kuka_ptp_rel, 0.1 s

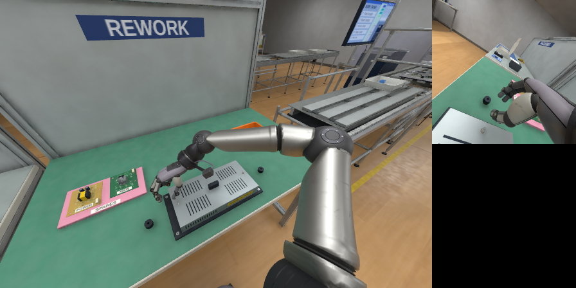R joints 130 52 51 112 -20 -45 -49, 405 -23 906, -23 29 -93, 24 94 23, 26, tips 13 21 104, 20 59 105, 5 60 105, -9 34 55. Torso joints 622. Base. Camera 126 -42 1306, 68 -36 -63, -47 -88 0

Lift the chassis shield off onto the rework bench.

PTP_REL {A1 6.95, A2 6.10, A3 -6.73, A4 2.82, A5 -5.81, A6 1.77, A7 9.99}
GRIP(25.0)
SET_thumb({thumb_x -0.1, thumb_y 3.9, thumb_z -1.0})
SET_index({index_x 0.1, index_y -1.7, index_z -1.0})
SET_middle({middle_x 0.0, middle_y -1.8, middle_z -1.0})
